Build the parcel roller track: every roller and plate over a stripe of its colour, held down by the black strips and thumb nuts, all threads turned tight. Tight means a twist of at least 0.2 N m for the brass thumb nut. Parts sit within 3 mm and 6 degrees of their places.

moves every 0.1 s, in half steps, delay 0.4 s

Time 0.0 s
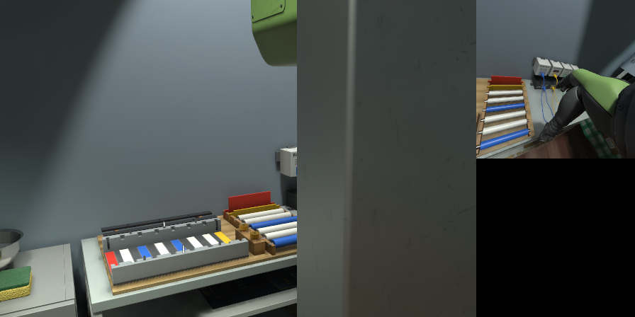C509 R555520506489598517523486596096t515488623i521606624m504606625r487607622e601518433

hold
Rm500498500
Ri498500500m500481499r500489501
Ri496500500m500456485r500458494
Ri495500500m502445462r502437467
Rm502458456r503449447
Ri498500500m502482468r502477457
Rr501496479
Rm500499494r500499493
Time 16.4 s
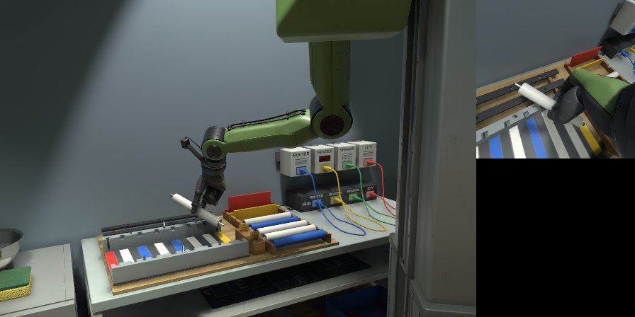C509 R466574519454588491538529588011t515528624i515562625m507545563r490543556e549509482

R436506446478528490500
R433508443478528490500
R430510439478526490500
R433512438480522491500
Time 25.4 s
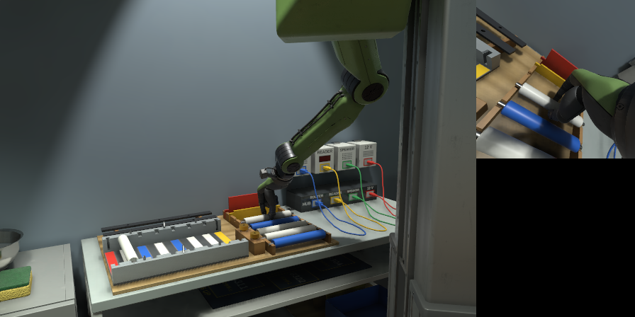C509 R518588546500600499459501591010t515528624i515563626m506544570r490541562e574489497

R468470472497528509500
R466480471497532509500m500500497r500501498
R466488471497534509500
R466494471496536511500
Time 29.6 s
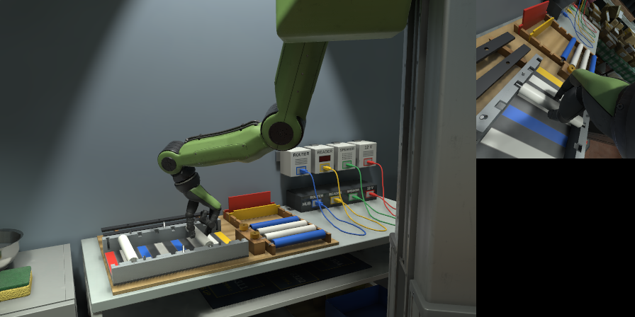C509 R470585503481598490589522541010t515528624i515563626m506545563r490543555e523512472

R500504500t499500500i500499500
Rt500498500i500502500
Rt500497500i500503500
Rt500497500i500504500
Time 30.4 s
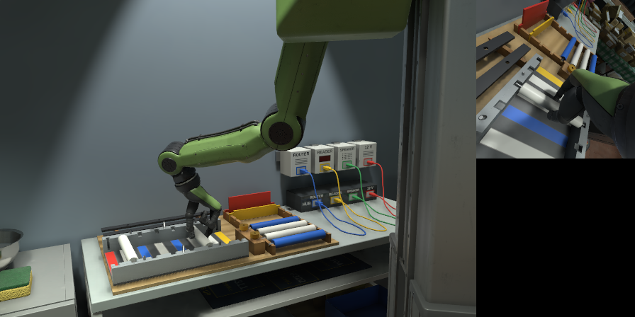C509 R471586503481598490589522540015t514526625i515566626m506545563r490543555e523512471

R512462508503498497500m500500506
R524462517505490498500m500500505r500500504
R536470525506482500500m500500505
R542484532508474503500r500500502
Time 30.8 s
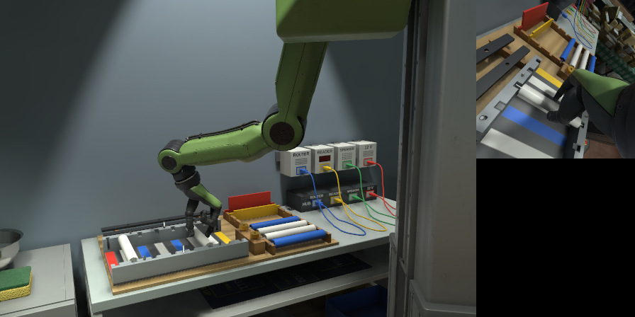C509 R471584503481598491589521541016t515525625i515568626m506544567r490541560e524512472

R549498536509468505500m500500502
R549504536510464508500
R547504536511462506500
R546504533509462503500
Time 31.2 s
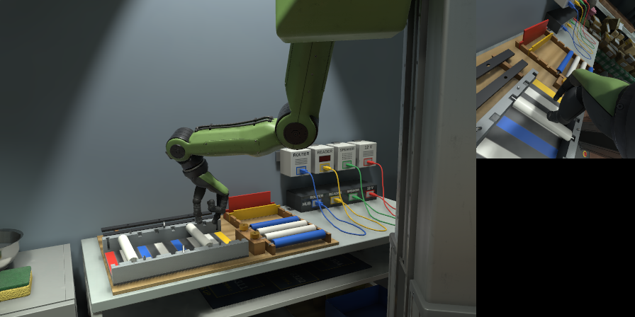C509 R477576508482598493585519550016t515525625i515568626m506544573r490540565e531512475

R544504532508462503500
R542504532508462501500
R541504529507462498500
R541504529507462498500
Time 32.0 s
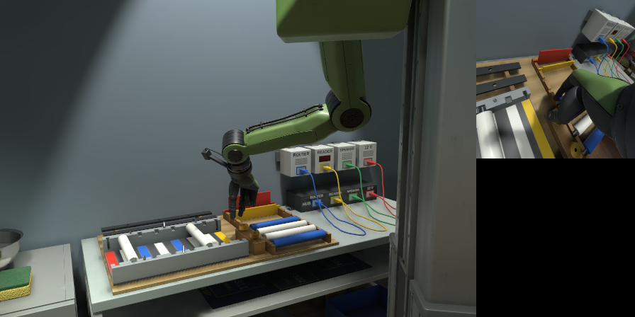C509 R496578522481598495543513589016t515525625i515568626m506544574r490540566e561504485

R538504524505464493500
R537504521505462493500
R538504520503462492500
R538504518503462492500
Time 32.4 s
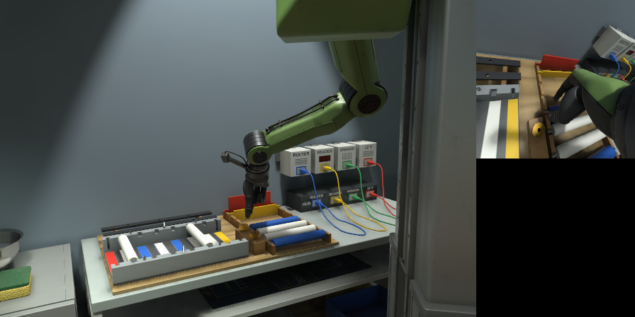C509 R505579528487599494515508599016t515525625i515568626m506544574r490540566e571496490

R536504517503464492500
R535504516503466492500
R531504513501468492500
R525504509500476494500
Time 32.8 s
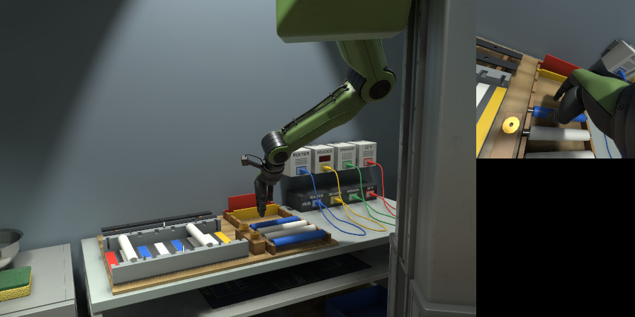C509 R514580533494600494487505599016t515525625i515568626m506544574r490540566e578488496

R515502505501486498500
R508500503501494498500
R501500498500498500500
R499500497
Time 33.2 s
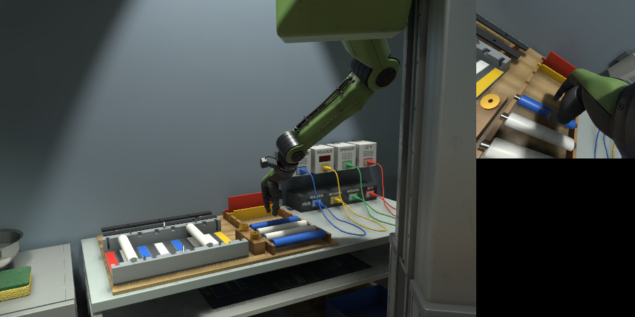C509 R521581536501600495463505593016t515525625i515568626m506544574r490540566e581481500

hold
hold
R500508500t500499500i500502500
R500518500
R499528497
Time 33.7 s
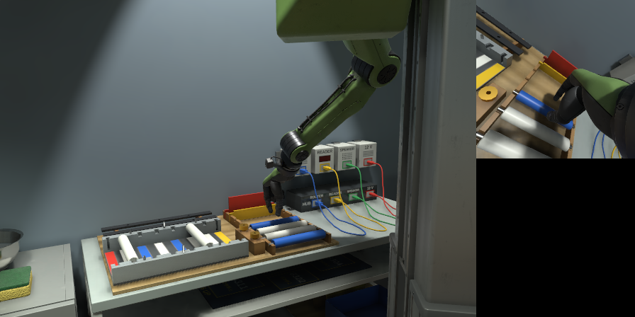C509 R523581536502600495459506591016t515525625i515568626m506544574r490540566e582479500

R498534495501500498500t500499500
R499528496
R501518498500500500500
R500508500i500500499
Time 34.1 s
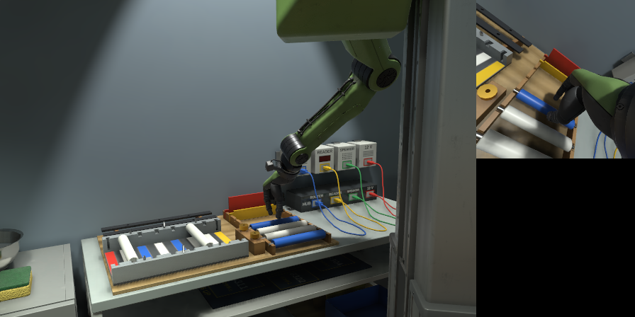C509 R523584536502600494459506591018t515524625i515570626m506544574r490540566e582481499

hold
hold
hold
R500502500t500505500i500497500
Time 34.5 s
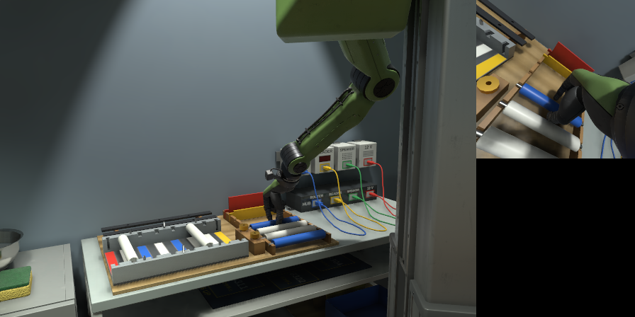C509 R523590536503600494459507591018t515524625i515570626m506544574r490540566e580487495

R500504500t500506500
R501502498500498500500i500496500
Rt500500499i500496500
R500500500500500500500i500496500
Rt500499500i500496500
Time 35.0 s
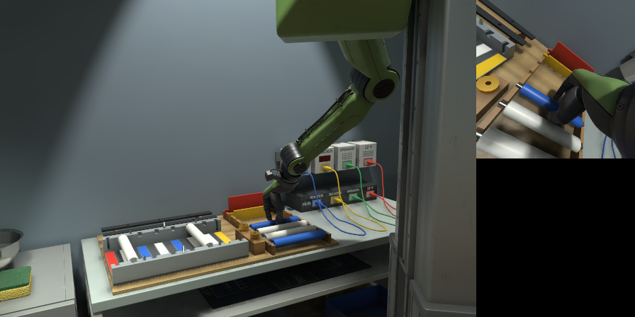C509 R523590536503600494459507591015t515526625i515569625m506544574r490540566e579488495

Rt500504499i500498499
Rt501510498i501493498m500500498r500500498
R500494500t501516496i501489496m500500497r500500497
R500486500i502488496m500500497
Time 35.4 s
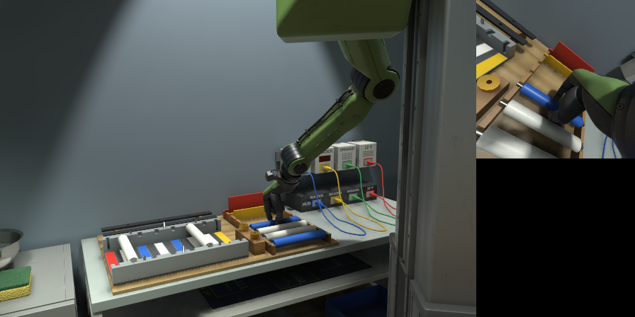C509 R523590536503600494458507591013t515527624i515565625m506544574r490540566e579488494

R499472502m500500497r500500497
R496456501502500501500m500500497r500500497
R485444495501504503500m500500497
R470442488500508506500m500500497r500500497
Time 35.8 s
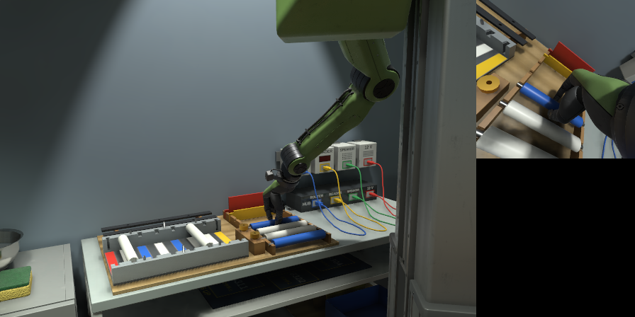C509 R523589536503600494458507591010t515529624i515564625m506544572r490541564e580488494

R454450480499514510500
R443460476499522515500m500500497r500501497
R441472475497530516500
R443480474496532518500m500500497r500501498
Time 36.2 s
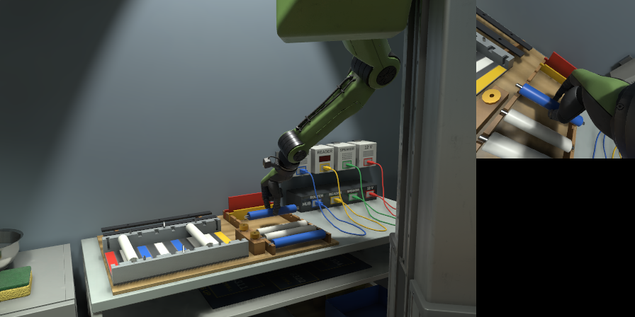C509 R520579535501600495460505592010t515529624i516564625m506544568r490541561e582480500

R445488474494532517500
R448492473492532516500
R448494473492534516500m500501499r500501499
R449494471490534516500
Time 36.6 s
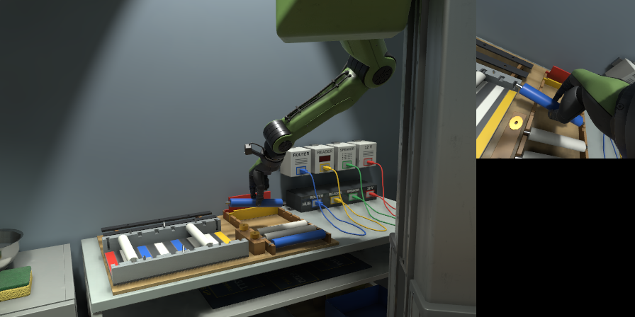C509 R508572530489599494477504597010t515529624i516564625m507544565r490541557e580480502

R447496469488532515500
R449498469488532515500
R449500469487534512500
R447502469485534512500
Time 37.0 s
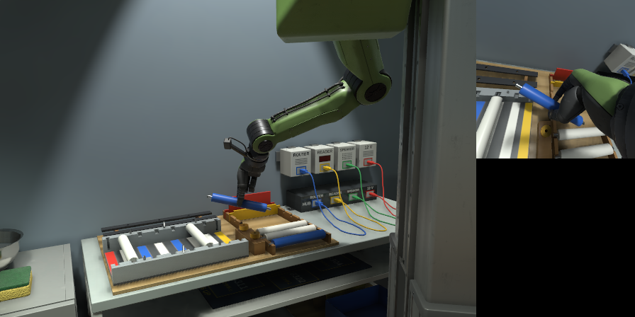C509 R496570525475597493502508600010t515529624i516564625m507545563r490542556e576489496

R444504467486532510500t503514496
R444504466485532507500
R443504463483534505500
R443506463482534502500
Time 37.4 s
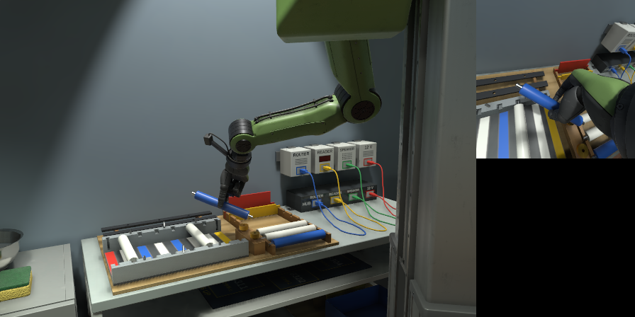C509 R484569518463593492525519595010t515529624i516564625m507545563r490543556e568500488

R441508462481532500500
R440508460482532498500
R436510458480532495500
R434514458479530493500
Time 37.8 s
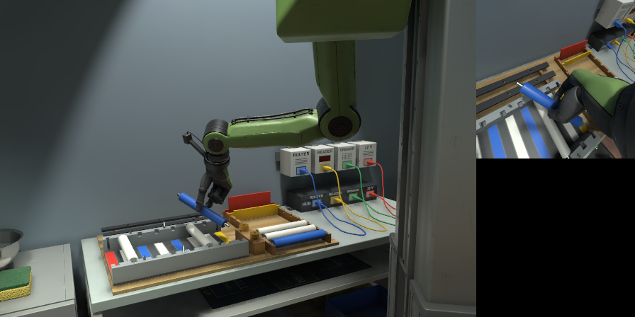C509 R471570510456590491547531583010t516530624i516564625m507545563r490543556e555509480

R433516455480528491500
R431518455481528489500
R437520457482524490500
R446522460486518491500
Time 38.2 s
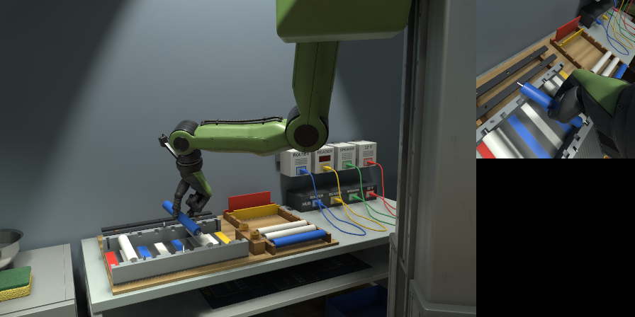C509 R458573502456589488566541563010t516530624i516564625m507545563r490543556e536513472

R464518470489512494500
R479512482494506498500
R491506490
hold
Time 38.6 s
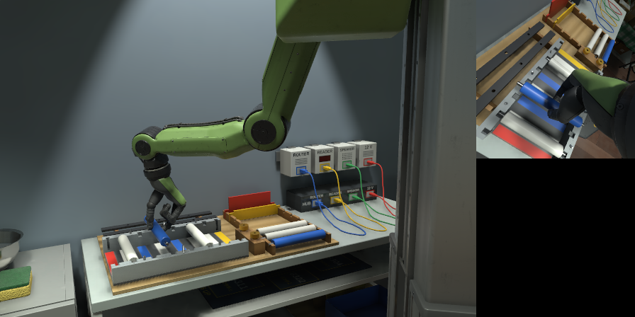C509 R444577492461591484580542543010t516530624i516564625m507545563r490543556e514512466

R500500500500500500500
hold
hold
hold
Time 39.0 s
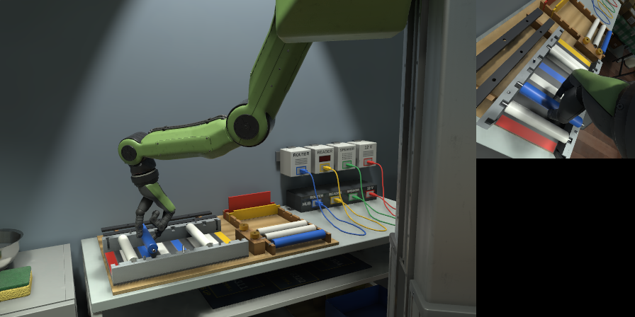C509 R439580488462591482582542538010t516530624i516564625m507545563r490543556e505509464

hold
R499504502
R499512502
R499518502499498502500
R499520502t500513496i501488497
R500518500
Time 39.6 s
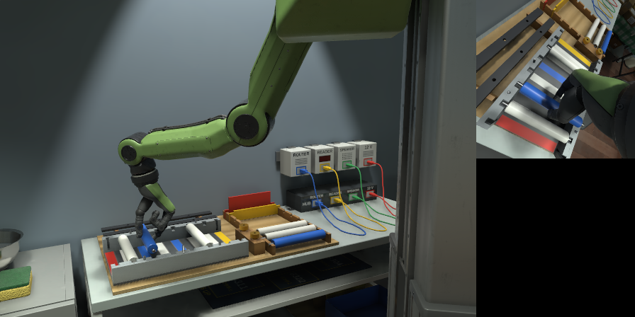C509 R439580488462591482582542538010t516530624i516564625m507545563r490543556e505509464

R498512499499500502500
hold
hold
hold
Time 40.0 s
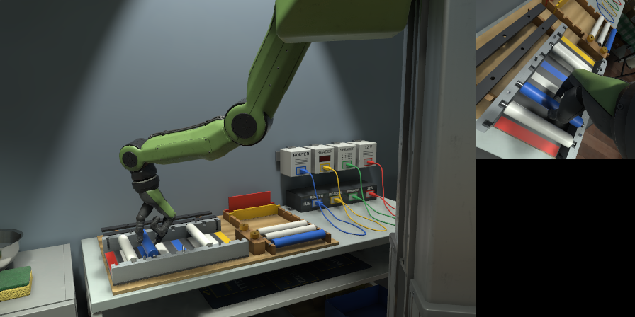C509 R439584489461590482582543539010t516530624i516565625m507545563r490543556e504508464

hold
hold
R502502501t501506498i501493498
R502504501t501500500i500499500
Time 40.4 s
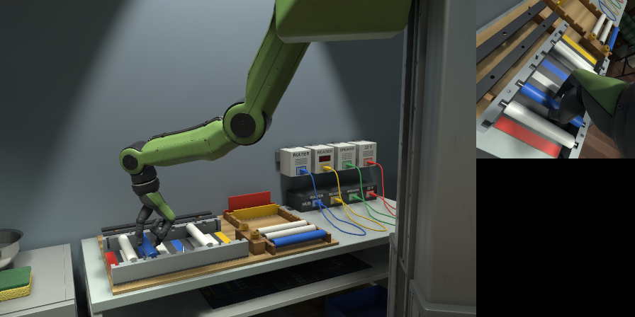C509 R439585489461590482581543539010t515530624i515565625m507545563r490543556e503508464

Rt500499500i500502500
Rt500498500i500502500
hold
hold
R502496501500500500500t500499500m500500502r500499502
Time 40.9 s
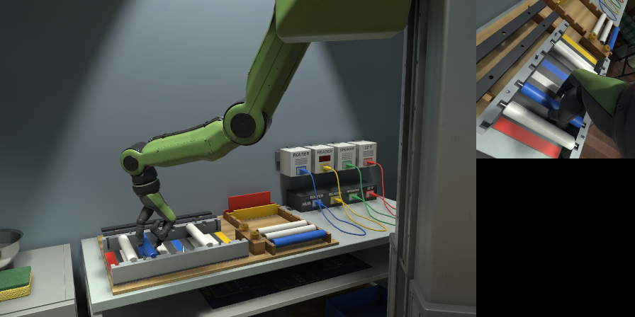C509 R439586489461590482581543539011t515529624i515566625m507545563r490543556e503508464

R504488501t500499500m500499505r500499505
R511476506501500498500t500498500i500501500m500500506r500499505
R521464512503498497500t500498501m500500503r500499506
R536462519505494498500m500498504r500499505
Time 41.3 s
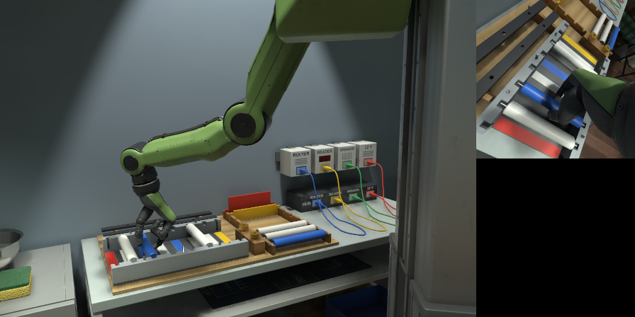C509 R439586489461590482581543539014t515528624i515567625m507545563r490543556e503508464

R552466527509488499500m500498504r500499504
R566476536513480505500m500500505
R573488540516474508500r500500501
R577496542516470508500m500501502r500500501
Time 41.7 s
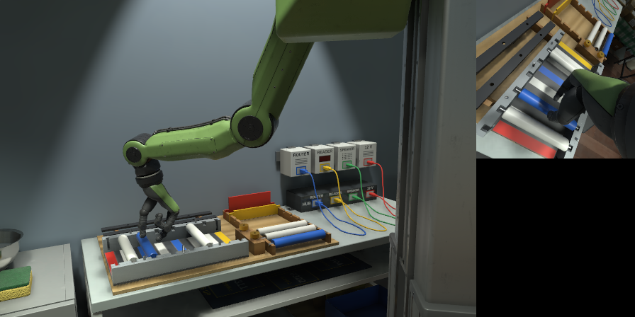C509 R444579491463591483581541542016t515525624i515568625m507544569r490541563e510511466

R573498538517468506500
R570498537517468506500
R568500537518468504500
R567500534516466502500
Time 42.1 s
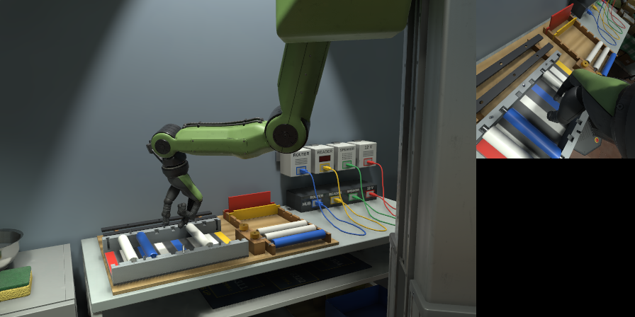C509 R457575499461591487572539557016t515525625i515568625m507544573r490540565e525513469

R563500531515466499500
R562502530514466496500
R562502530513466494500
R560502529512466491500
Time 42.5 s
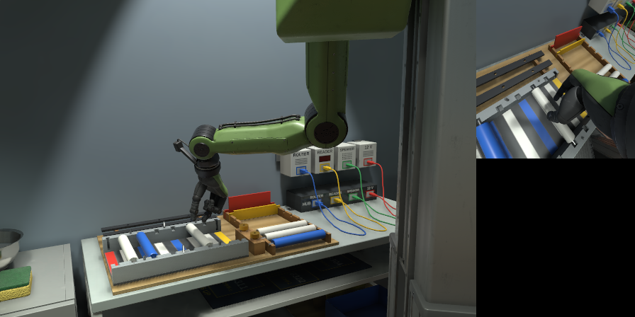C509 R474575508462592489551531580016t515525625i515568625m507543574r490540566e551511476

R557502526512466491500
R557502524510466491500
R557504524510466491500
R555504524508466488500
